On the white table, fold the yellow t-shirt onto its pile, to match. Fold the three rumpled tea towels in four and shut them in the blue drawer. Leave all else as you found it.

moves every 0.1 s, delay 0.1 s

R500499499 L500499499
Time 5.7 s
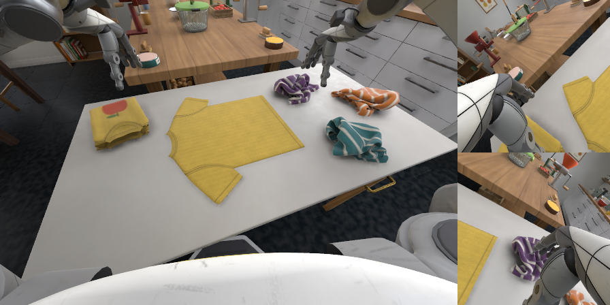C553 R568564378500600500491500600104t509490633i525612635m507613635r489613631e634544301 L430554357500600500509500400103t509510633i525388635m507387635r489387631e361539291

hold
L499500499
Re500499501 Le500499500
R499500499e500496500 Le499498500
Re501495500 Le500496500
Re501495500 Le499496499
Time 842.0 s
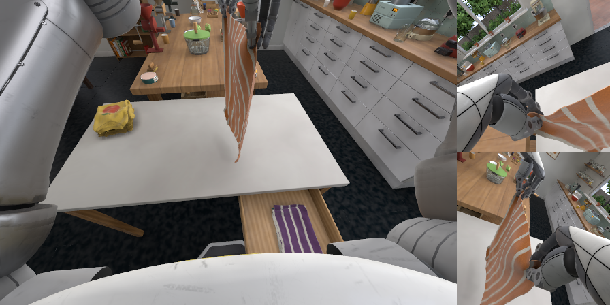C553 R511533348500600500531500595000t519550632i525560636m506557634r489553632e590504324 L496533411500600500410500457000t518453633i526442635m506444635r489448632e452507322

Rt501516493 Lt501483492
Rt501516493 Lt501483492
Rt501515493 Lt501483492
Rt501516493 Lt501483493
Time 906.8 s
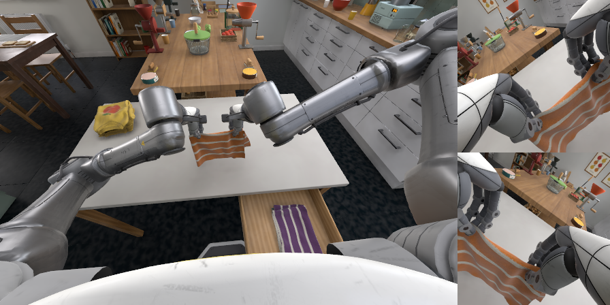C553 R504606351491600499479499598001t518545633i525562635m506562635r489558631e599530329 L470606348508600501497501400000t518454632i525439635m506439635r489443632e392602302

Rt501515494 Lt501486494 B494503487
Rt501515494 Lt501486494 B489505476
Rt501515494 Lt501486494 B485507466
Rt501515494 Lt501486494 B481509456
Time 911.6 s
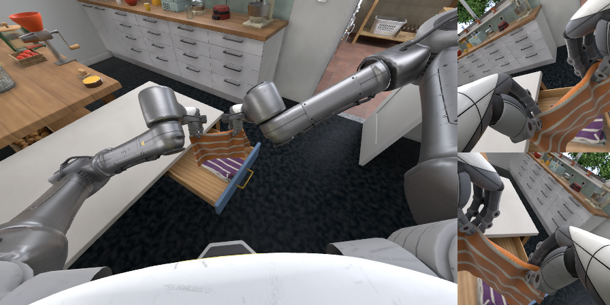C553 R504606351491600499479499598000t518545633i525562635m506562635r489558631e599530329 L470606349508600501497501400000t518454632i525439635m506439635r489443632e392602302

R502500508500503500500t501515494 L502500511500503500500t501486494
R503501512500504500500t501515494 L503501517500504500500t501486494
R503502514500505500500t501515494 L503501520501505500500t501486494
R504502515500505500500t501515494 L503502521501505500500t501486494
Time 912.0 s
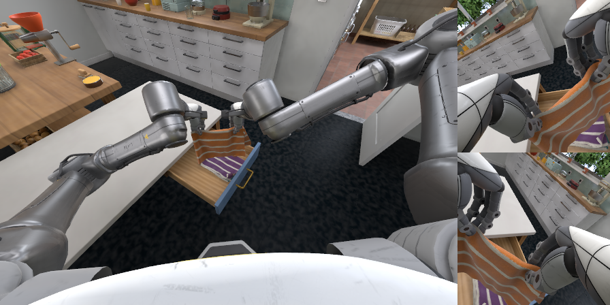C553 R505607357491600500485499599000t518545633i525562635m506562635r489558631e599530329 L471607355508600500491501400000t518454632i525439635m506439635r489443632e392601303

R504503515501505500500t501515494 L503503521500505499500t501486494
R504504515501505500500t501515494 L503503521500505499500t501486494
R503504514500505500500t501515494 L503503521501505500500t501486494
R503504514500505500500t501515494e494502503 L504504520501505500500t501486494
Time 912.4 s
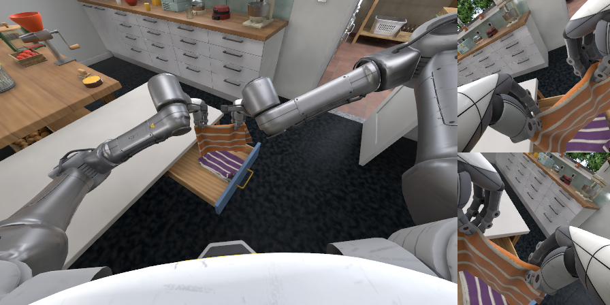C553 R506609363491600500492499600000t518545633i525562635m506562635r489558631e599532330 L472609365508600499483500401000t518454632i525439635m506439635r489443632e393599305

R503504514500505500500t501515494e494501503 L504505520501505499500t501486494
R503505513501505500500t501515494 L504505520501505499500t501486494
R504506513501505500500t501515494 L504506519501505500500t501486494
R504506513500505500500t501515494 L504506519501505500500t501486494
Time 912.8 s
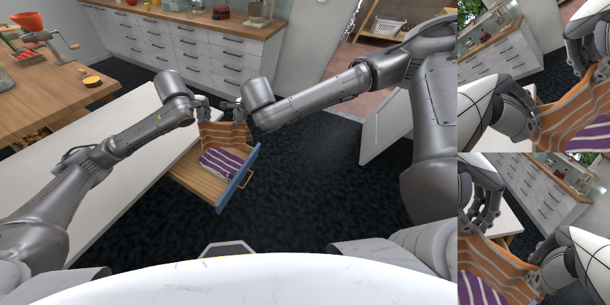C553 R508612370491600501500499600000t518545633i525562635m506562635r489558631e597534331 L474612374508600498476500403000t518454632i525439635m506439635r489443632e395598307

R503506513500505500500t501515494 L504506519501505499500t501486494
R503506512501505499500t501515494 L504506519501505499500t501486494
R503506512501505499500t501515494 L504506518501504500500t501486494
R503506512500506500500t501515494r500499500 L504507518501505500500t501486494
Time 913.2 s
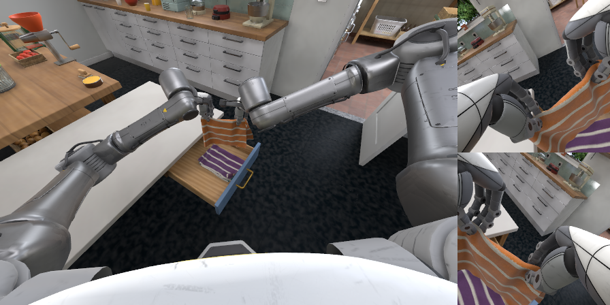C553 R509615376492600502507499600000t518545633i525562635m506562635r489558631e595536332 L476615382508600498469501405000t518454632i525439635m506439635r489443632e398596309

R503507512500505501500t501515494 L505507518501505500500t501486494
R503507512501505501500t501515494e494505503 L505507518501505500500t501486494
R504508512501505501500t501515494 L506508519501505500500t501486494
R504509513501505501500t501515494 L506509520501505501500t501486494
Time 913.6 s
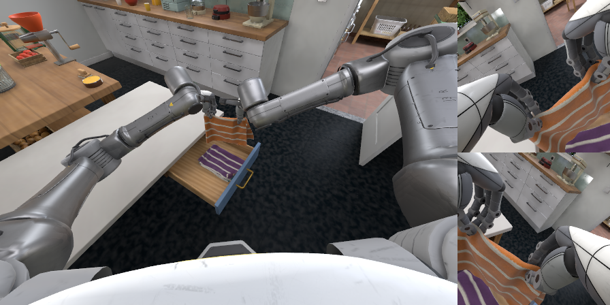C553 R511618381491600503515499599000t518545633i525562635m506562635r489557631e594538333 L478618391508600498462501408000t518454632i525439635m506439635r489443632e401595312

R504509514501505501500t501515494 L506510521501505501500t501486494
R504510513501506501500t501515494 L506510521501505501500t501486494
R503511512501506501500t501515494 L506511520501505501500t501486494
R503512512501505501500t501515494 L506512519502505501500t501486494
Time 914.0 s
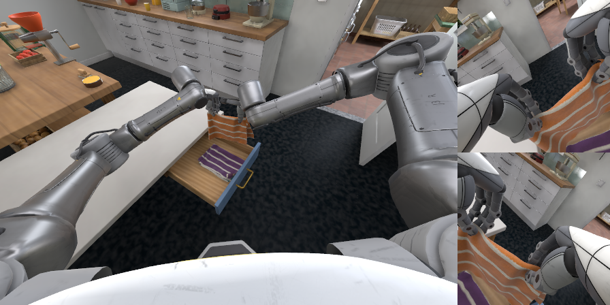C553 R512623388489599504523499597000t518545633i525562635m506562635r489557631e592542334 L481623400506600497454500411000t518454632i525439635m506439635r489443632e407593315

R504513511501505501500t501515494 L506512518502505500500t501486494
R503513509501505501500t501515494 L505513515501505500500t501486494
R503514507501505501500t501515494 L504514512501505501500t501486494
R502515506501505501500t501515494e493512504 L503515509502505501500t501486494
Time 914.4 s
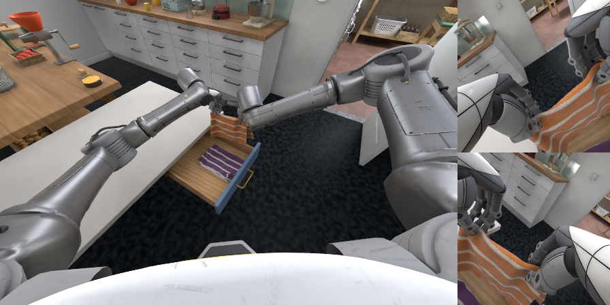C553 R514629392488599506530498595000t518545633i525562635m506562635r489557631e590548334 L483629407504600498448500415000t518454632i525439635m506439635r489443632e413591318

R501515504501505501500t501515494e491511504 L502515506502504501500t501486494
R501516501t501515494 L501516503501503501500t501486494
R501517500501502501500t501515494 L501517500501502501500t501486494
R501519500t501515494 L501519499t501486494
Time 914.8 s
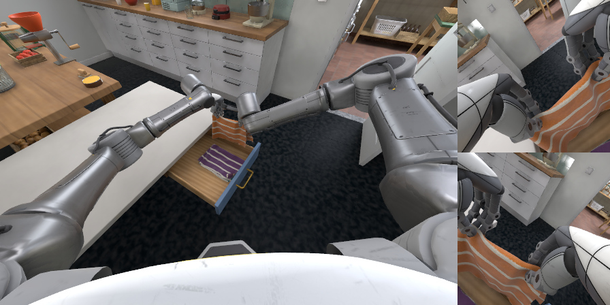C553 R514637394487599507535498594000t518546633i525562635m506562635r489557631e589553335 L484637409503600499443501418000t518454632i525439635m506439635r489443632e416593318

R501520499501500501500t501515494 L500520499501500501500t501486494
R500519499502500501500t501515494 L500519500t501486494
R500518498501500501500t501515494 L500517499501500501500t501486494
R500513499501500501500t501515494e497510500 L500514499t501486494
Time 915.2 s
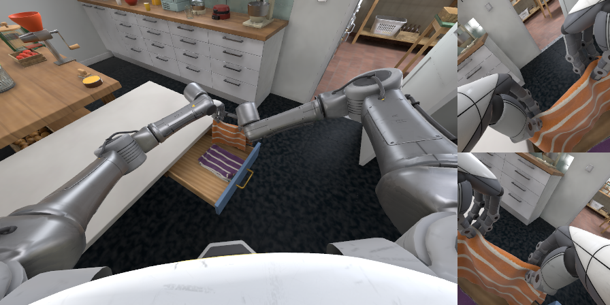C553 R514645394486599508535497594000t518546633i525562635m506562635r489557631e588560335 L484645410501600500443501418000t518454632i525439635m506439635r489443632e418597317

R500509499t501515494 L500509498501500501500t501486494
Rt501515494 Lt501486494
R500500498t501515494 Lt501486494
Rt501515494 L499499499t501486494
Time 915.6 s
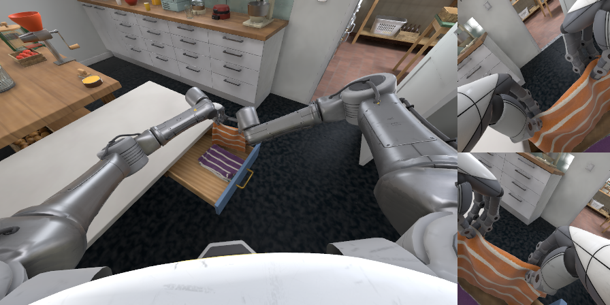C553 R514648394485599509535497594000t518546633i525562635m506562635r489557631e588561335 L484648410501600500443501418000t518454632i525439635m506439635r489443632e419598316

Rt501515494 Lt501486494
Rt501515494 Lt501486494
Rt501515494 Lt501486494
Rt501515494 Lt501486494
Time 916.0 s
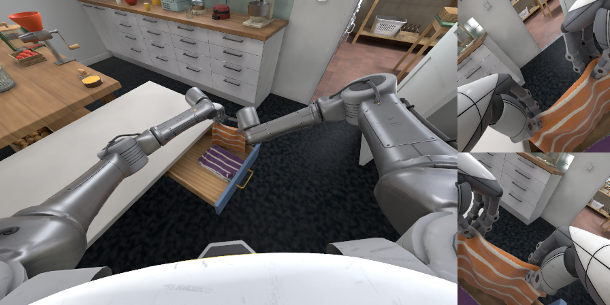C553 R514648394485599509535497594000t518546633i525562635m506562635r489557631e588561335 L484648410501600500443501418000t518454632i525439635m506439635r489443632e419598316

Rt501515494 L500499498t501486494
R499500496500500501500t501515494 L499500496501500500500t501486494
R497501493t501515494 L497501493501500501500t501486494e495501498
R496502489501500501500t501515494 L496502489t501486494e493502496
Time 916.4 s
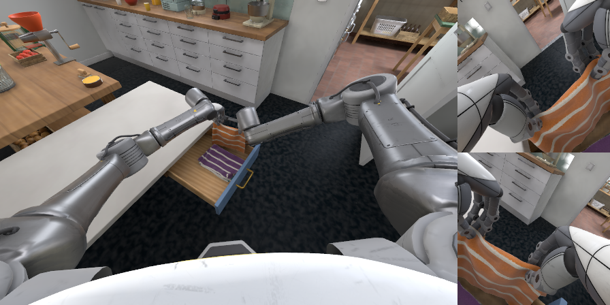C553 R514648393485598509535497594000t518546633i525562635m506562635r489557631e588561335 L484648409500600501443501418000t518454632i525439635m506439635r489443632e418598316

R495502487501500501500t501515494m500494498 L495503487501500501500t501486494e492505494
R495503486501500502500t501515494 L494504486501500501500t501486494
R494504486t501515494 L494505486501500501500t501486494
R494504487501500501500t501515493i498489496 L493505486t501486494
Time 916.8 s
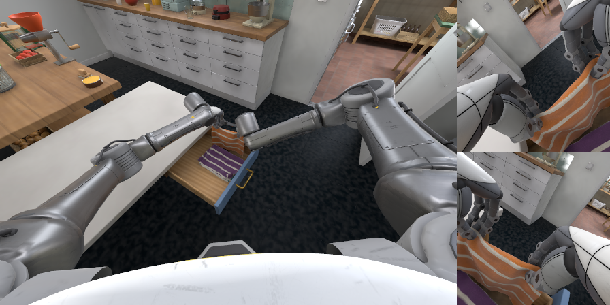C553 R512650388483598510535497594000t518545633i525562635m506561635r489557631e589564334 L482650404499600503443502418000t518454632i525439635m506439635r489443632e414601313

R493504487t501515493 L493504487500500501500t501486494
R493504487t501515493 L493504487t501486494
R494504487t501516494e495505501 L493504487t501486494
R494504487t501516494e493503502 L493505487t501486494
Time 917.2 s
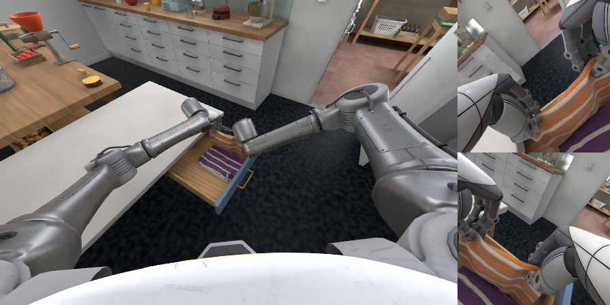C553 R509652383482598511535496594000t518545632i525561635m506561635r489557631e588567334 L479652399498600503444501417000t518454632i525439635m506439635r489443632e409604309

R493505487t501516494 L493505487t501486494
R493505488t501516494 L493504488t501486494
R493506488t501516493m500494497 L492506488t501486494
R493506489t501516493i498488496 L493506489t501486494
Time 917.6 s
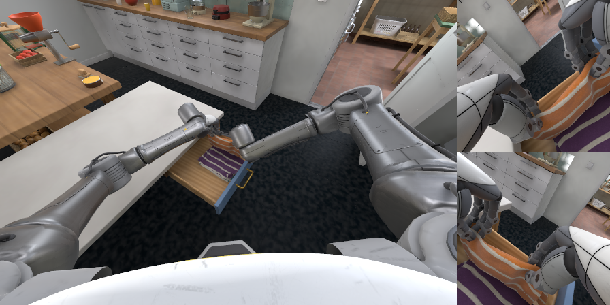C553 R506655378482598511535496594000t518546633i525562635m507561635r489557631e585570334 L475655393498600503443501418000t518454632i525439635m506439635r489443632e404607305

R493507489t501516493 L493507489t501486494
R494507489t501516494 L493507489t501486494
R494507489t501516493r500499500 L493507489t501486494
R494507489t501516493m499493497 L494508489t501486494
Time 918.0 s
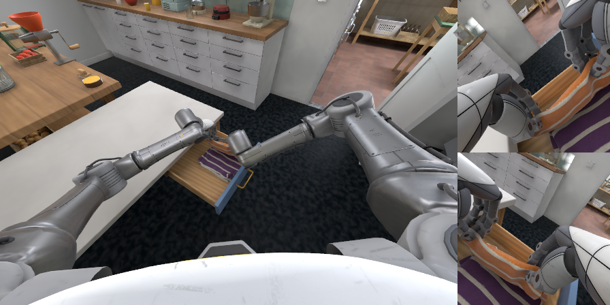C553 R503658373482598511535496594000t518545633i525561635m507561635r489556631e583573334 L473658389498600503443501418000t518454632i525439635m506439635r489443632e401610301

R493508489t501517493 L494508490t501486494
R494508490t501517493 L494508491t501486494
R495507492t501517493e494506500 L495508492t501486494
R497506493t501517493e494503501 L496506493t501486494
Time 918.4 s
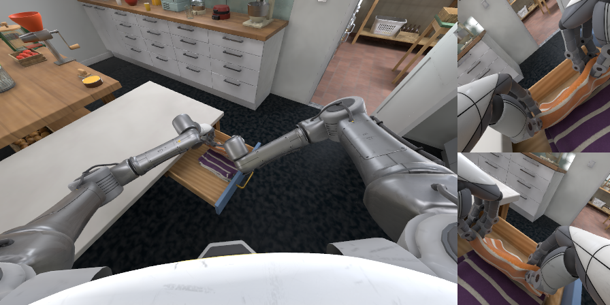C553 R500662370482598511535496594000t518545633i525561635m506561635r489556631e581577334 L470662385498600503443501418000t518454632i525439635m506439635r489443632e398612297

R498504495t501517493e496503500 L497504495t501486494
Rt501517493 L499502497t501486494
Rt501517493 Lt501486494
Rt501517493 Lt501486494
